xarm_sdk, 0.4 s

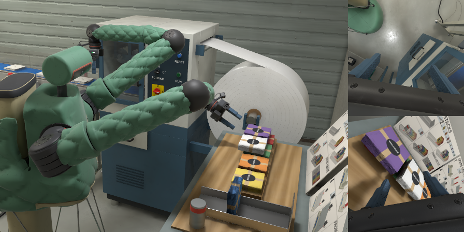R 825 233 151, 80 -39 -45, 22 -49 84, 75. L 80 650 282, 0 0 -100, 0 100 0, 110. Base. Camera 452 -1373 837, 4 92 -38, 100 -3 4
right.set_servo_cartesian([824.7, 233.1, 150.8, 118.0, -17.9, 54.5])
right.set_gripper_position(580)
left.set_servo_cartesian([79.7, 649.9, 281.8, -179.9, -0.1, 180.0])
left.set_gripper_position(850)
base.move(0.0, 0.0, 0.0)

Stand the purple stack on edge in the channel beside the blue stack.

right.set_servo_cartesian([846.9, 292.8, 130.6, 108.7, -1.1, 64.8])
left.set_servo_cartesian([79.7, 650.0, 281.9, -179.9, -0.1, 180.0])
